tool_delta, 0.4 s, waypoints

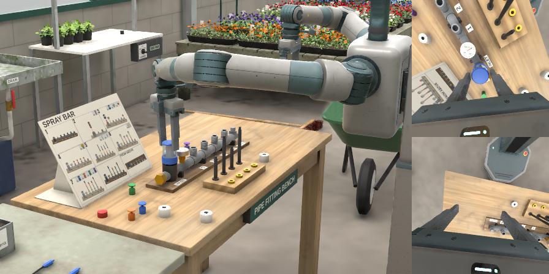R 329 573 2498, 0 100 0, -44 0 -90, 128. L -122 698 2073, 4 100 2, 63 0 -77, 60. Base. Camera 842, 0 31 95, 100 0 0

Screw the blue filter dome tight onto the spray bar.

R500500500500500500500 L501500500502496409460 B500500500
